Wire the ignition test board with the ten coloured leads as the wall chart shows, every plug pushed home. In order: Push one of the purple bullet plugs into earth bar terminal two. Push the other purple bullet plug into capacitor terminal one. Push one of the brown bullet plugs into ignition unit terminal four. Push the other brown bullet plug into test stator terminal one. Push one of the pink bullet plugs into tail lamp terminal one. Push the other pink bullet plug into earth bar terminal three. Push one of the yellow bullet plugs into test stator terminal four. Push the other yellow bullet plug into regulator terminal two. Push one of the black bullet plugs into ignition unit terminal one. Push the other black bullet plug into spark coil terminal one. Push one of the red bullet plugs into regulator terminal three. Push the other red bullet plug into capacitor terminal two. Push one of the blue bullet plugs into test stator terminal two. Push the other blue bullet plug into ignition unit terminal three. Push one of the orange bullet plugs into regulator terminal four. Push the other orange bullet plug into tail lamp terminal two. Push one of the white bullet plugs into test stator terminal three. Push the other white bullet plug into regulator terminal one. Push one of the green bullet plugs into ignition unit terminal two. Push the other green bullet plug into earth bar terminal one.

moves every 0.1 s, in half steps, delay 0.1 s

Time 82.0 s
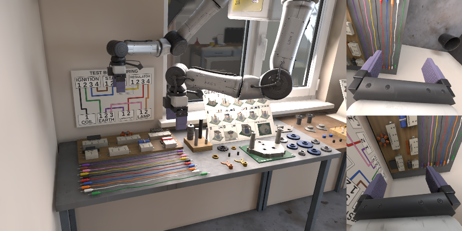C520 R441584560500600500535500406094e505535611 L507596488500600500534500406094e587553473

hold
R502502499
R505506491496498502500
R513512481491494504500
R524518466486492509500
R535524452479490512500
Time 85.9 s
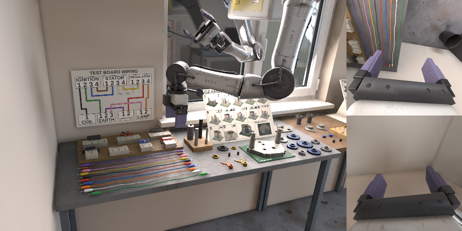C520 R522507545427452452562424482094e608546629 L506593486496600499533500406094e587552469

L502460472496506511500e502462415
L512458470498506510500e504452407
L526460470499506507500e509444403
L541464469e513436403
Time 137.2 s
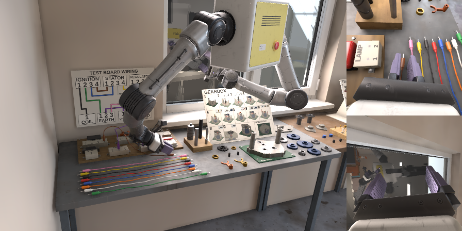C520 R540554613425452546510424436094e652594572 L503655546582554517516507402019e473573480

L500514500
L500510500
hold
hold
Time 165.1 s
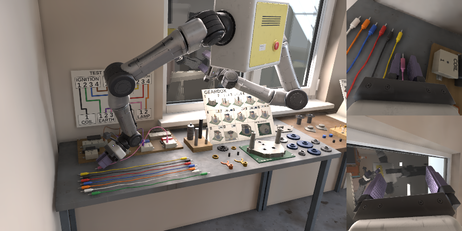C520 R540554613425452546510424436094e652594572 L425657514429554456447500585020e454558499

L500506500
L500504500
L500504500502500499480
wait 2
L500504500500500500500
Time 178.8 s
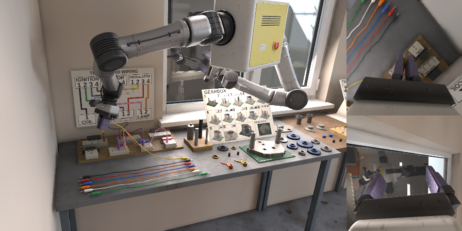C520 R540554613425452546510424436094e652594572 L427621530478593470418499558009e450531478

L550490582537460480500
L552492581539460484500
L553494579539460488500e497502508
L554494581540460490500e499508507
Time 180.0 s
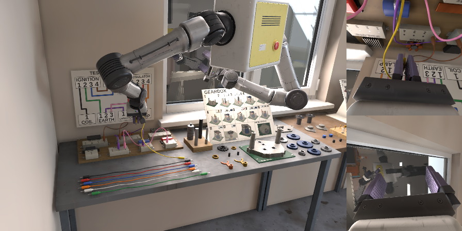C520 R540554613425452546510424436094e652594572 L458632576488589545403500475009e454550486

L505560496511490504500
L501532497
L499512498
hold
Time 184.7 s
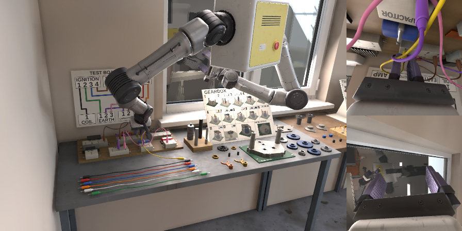C520 R540554613425452546510424436094e652594572 L460643575480585548407500463017e459559485

L529428464467472482500
L538448460464470480500
L543470455464468475500
L546488453465466473500
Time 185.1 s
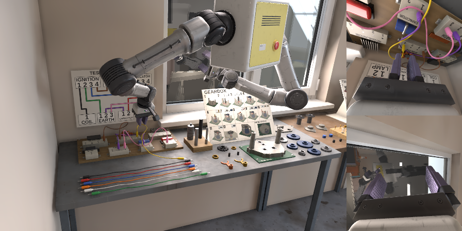C520 R540554613425452546510424436094e652594572 L466628568484596525416500446017e456552483

L548496453467466472500
L551498454468466471500
L551500454469466468500
L549504454472466465500e499498498
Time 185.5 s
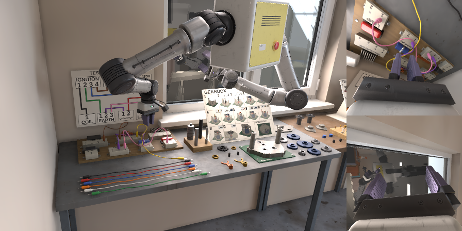C520 R540554613425452546510424436094e652594572 L476626558501600499432500427017e455552484

L548508457474468464500
L545514461478468464500
L544522466480466463500
L540532468481466460500
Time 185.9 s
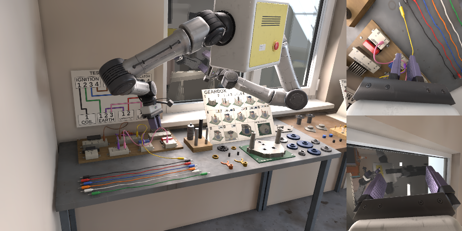C520 R540554613425452546510424436094e652594572 L486628549528595484451500413017e456552482

L537536471483468459500
L536538474487468460500
L535542476490466460500
L532548478492468460500
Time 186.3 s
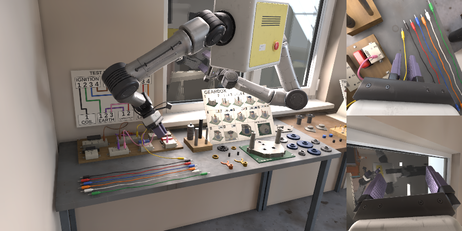C520 R540554613425452546510424436094e652594572 L494635542558580484474500403017e459556480

L527554483495470462500
L521556488498474468500
L516550492499480474500
L509530496499488485500
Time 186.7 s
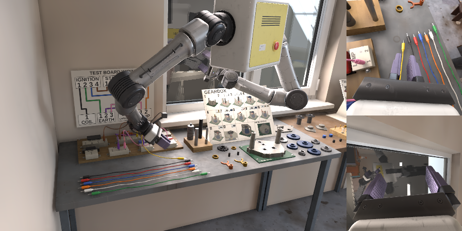C520 R540554613425452546510424436094e652594572 L500646539580560496496500400017e464563479

hold
hold
hold
L522506500
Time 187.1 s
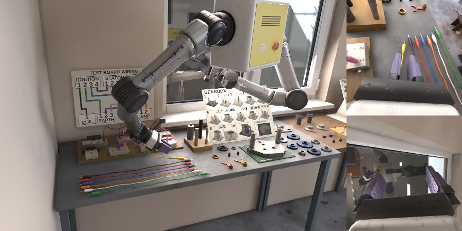C520 R540554613425452546510424436094e652594572 L501650538584554501501500400017e466567480

L545512501500502500500
L560518500502504499500
L560520500
L547522500500502500500
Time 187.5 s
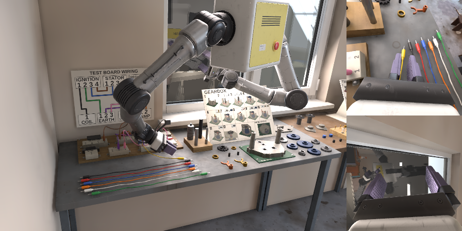C520 R540554613425452546510424436094e652594572 L509652538584554500500500400017e468569480

L529522500
L511520499
L504516500
L500512500
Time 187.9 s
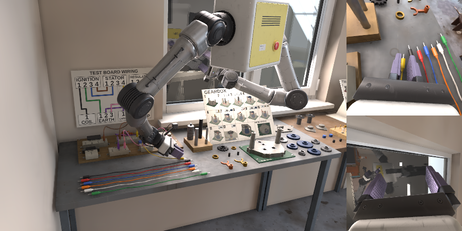C520 R540554613425452546510424436094e652594572 L516656538584554499499500400017e471573482

L498510501
hold
hold
L500504500501500502483
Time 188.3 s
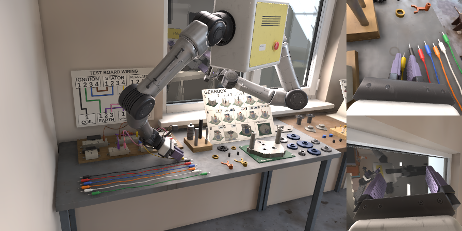C520 R540554613425452546510424436094e652594572 L516658538584554499499500400017e472574483

hold
hold
hold
hold
hold
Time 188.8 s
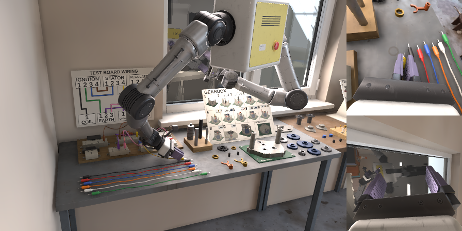C520 R540554613425452546510424436094e652594572 L516658538584554499499500400009e472574482

hold
hold
L498484510500504504500
L493460514502510508500e476474500
L489432519502516514500e465460501
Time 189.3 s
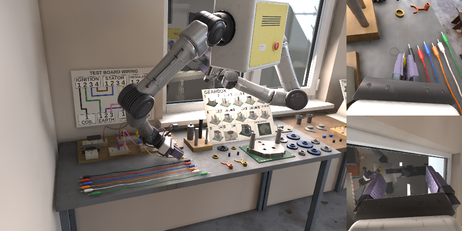C520 R540554613425452546510424436094e652594572 L516656539583556497497500400009e471573482

L484416523502522519500e461456503
L481402534503530525500e459456515
L474396548505534529500
L467398556508538531500
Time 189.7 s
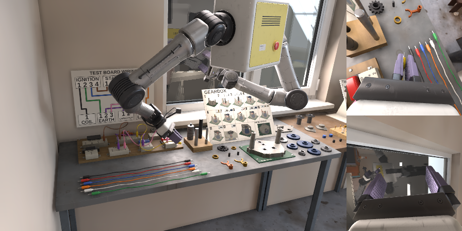C520 R540554613425452546510424436094e652594572 L512637545571569485478501402009e463564483

L464406559510540531500
L459416564513540532500
L456426570515540531500
L451434574519540531500
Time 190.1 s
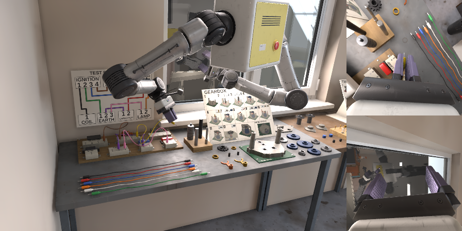C520 R540554613425452546510424436094e652594572 L504618557547585475452500412009e456558493

L448442576520540528500
L444450578522540527500
L443454580524542526500
L443456580526542523500e482470551
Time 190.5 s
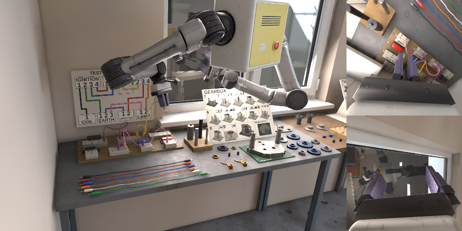C520 R540554613425452546510424436094e652594572 L493606574521595479428500431009e451554508

L443462576527540520500e483466539
L446476568531536518500
L455492559533534518500
L472522540535526517500
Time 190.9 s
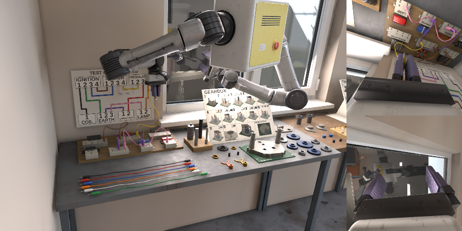C520 R540554613425452546510424436094e652594572 L481599589502600496411500454009e447548516

L489552519537520518500
L506586495539512517500
L521606479540506514500
L528618471539502512500
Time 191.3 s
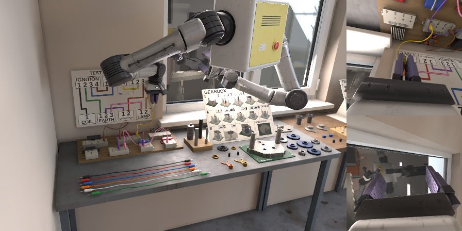C520 R540554613425452546510424436094e652594572 L479612593491597523406499466009e449552510

L527620469539500512500e544558435
L521610474534500510500
L516596479526500508500
L509576487518498505500
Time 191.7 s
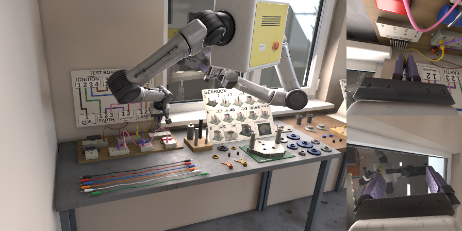C520 R540554613425452546510424436094e652594572 L484635588483587546406499467009e458565498

L505556493510498502500
L503530496504500500500
hold
hold
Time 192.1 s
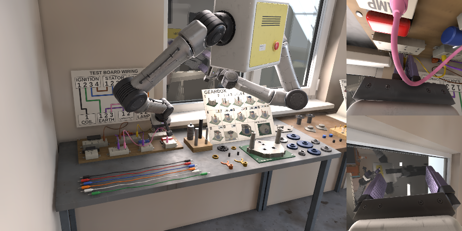C520 R540554613425452546510424436094e652594572 L485645587481583552406500466009e464571495

hold
L501504497
L501510497500498500500
L501512497
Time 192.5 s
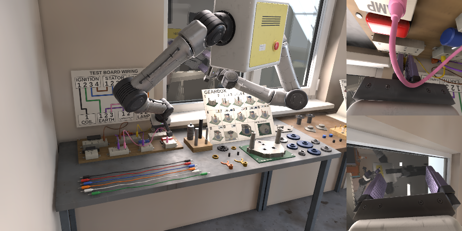C520 R540554613425452546510424436094e652594572 L485646586481583552406500466009e464571495

L502510499
L500508500
L500508500
hold
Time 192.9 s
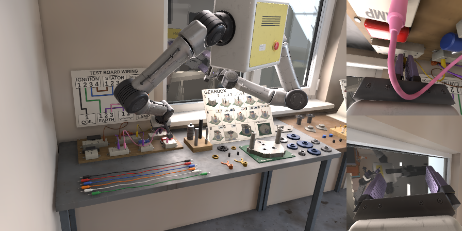C520 R540554613425452546510424436094e652594572 L485647586481583552406500466009e465572495

hold
hold
L501508497
L500514496
L500518496
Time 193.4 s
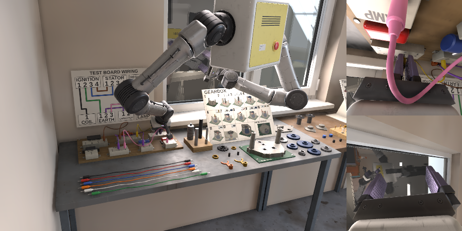C520 R540554613425452546510424436094e652594572 L485648586481583553406500466009e465573495

L502518495
L502518495
L502520495
L502518495
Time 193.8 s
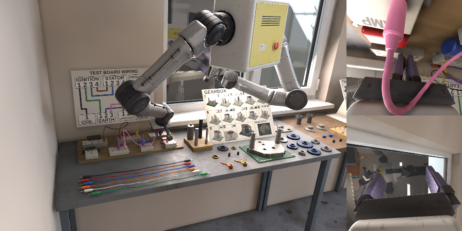C520 R540554613425452546510424436094e652594572 L485650586481582553406500466009e466574494

hold
hold
L500506496
L501502497496500500510e491494509
L501500497496500500508
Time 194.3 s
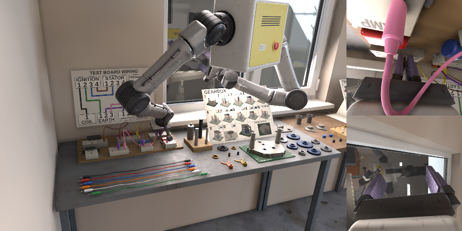C520 R540554613425452546510424436094e652594572 L485650586481583553406500466009e467574494

hold
hold
hold
hold
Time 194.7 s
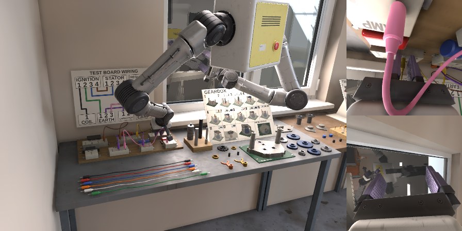C520 R540554613425452546510424436094e652594572 L485650586481584552406500466017e465573496

hold
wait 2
L502482495499498498500
L504460489496496497500
L506436480489488496500
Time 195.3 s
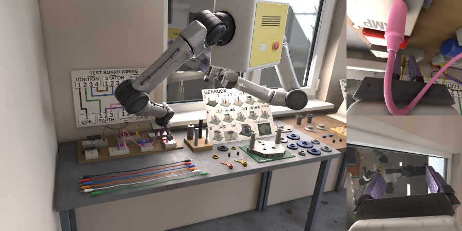C520 R540554613425452546510424436094e652594572 L485649585481584551406500465017e465572495

L506422471484482494500
L512420461477474489500
L514428451470466483500e480472496
L519448447468462480500e485478501
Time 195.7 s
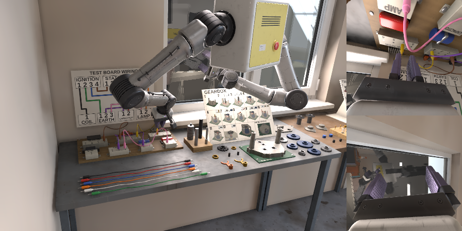C520 R540554613425452546510424436094e652594572 L487634579480590539411500454017e462567492

L519470442469462477500
L523488438470462474500
L524498435471460472500
L525500437473460471500
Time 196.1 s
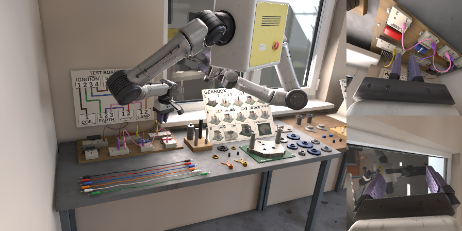C520 R540554613425452546510424436094e652594572 L491626567488598514427501431017e460563490

L526500439475460470500
L526500439478462468500
L527500441481462465500
L524504444483460464500
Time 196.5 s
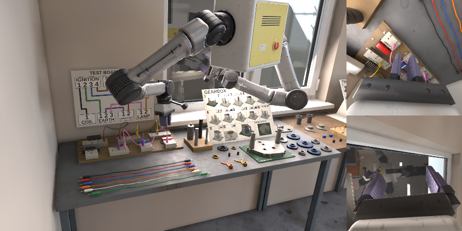C520 R540554613425452546510424436094e652594572 L497626554509599495450500413017e461561484

L524510449485460463500
L523518451489462463500
L523524456493462461500
L522532458494462461500
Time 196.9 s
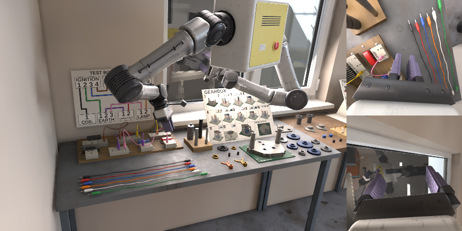C520 R540554613425452546510424436094e652594572 L502628543537592491477500403017e462556474

L521534461497462461500
L520536464500462462500
L519538465502462462500
L518546469504462463500
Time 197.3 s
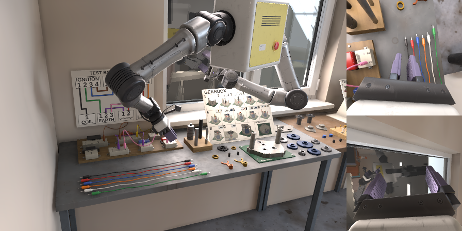C520 R540554613425452546510424436094e652594572 L506635534563578503505500400017e465553467

L515552475508464465500
L511554481509468472500
L507550488508476479500
L504530494506486488500
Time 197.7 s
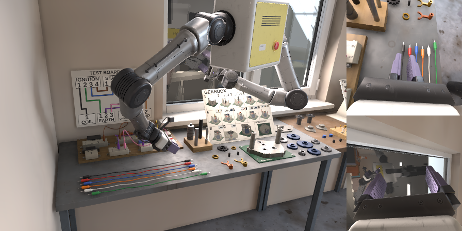C520 R540554613425452546510424436094e652594572 L509646529577559525531500405017e471557463

hold
L500500500
hold
L504502500
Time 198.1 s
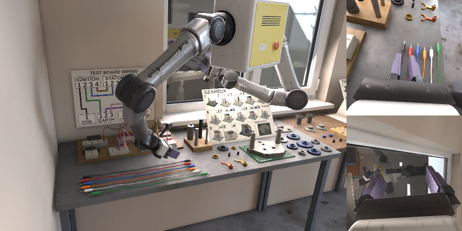C520 R540554613425452546510424436094e652594572 L510650528578554531537500407017e474560463

L520506508e498508510
L539512517499502498500
L553516523
L557518522498502501500
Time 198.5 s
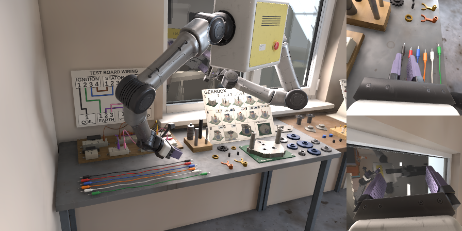C520 R540554613425452546510424436094e652594572 L514651530578554530536500407017e474562464

L544520517498502501500
L525522510
L509520505
L503518501
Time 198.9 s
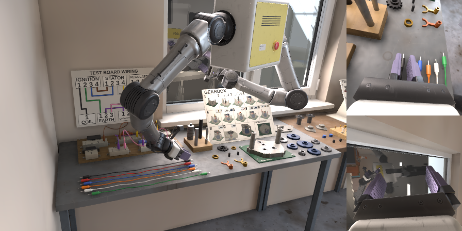C520 R540554613425452546510424436094e652594572 L523655533579554529535499406017e477568467

L500514500
L500510500
hold
hold
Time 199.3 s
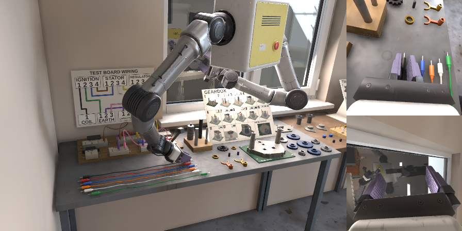C520 R540554613425452546510424436094e652594572 L523658534579554529535499406017e478570468

L500504500500500500483
hold
hold
hold
hold
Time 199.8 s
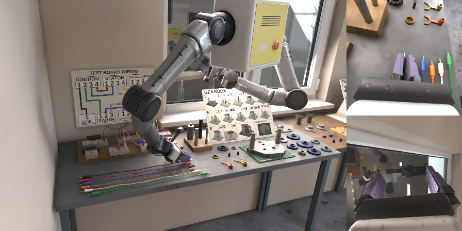C520 R540554613425452546510424436094e652594572 L523658534579554529535500406010e478570469

hold
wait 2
L495484498497504504500
L487460500495508509500
L469432508494516516500
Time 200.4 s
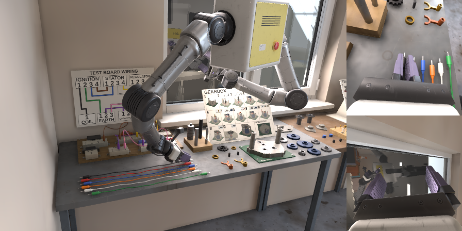C520 R540554613425452546510424436094e652594572 L523657534579555528534499406009e477569468

L453414513495524522500
L436406519493530528500
L421408520493534532500
L405418523497536535500
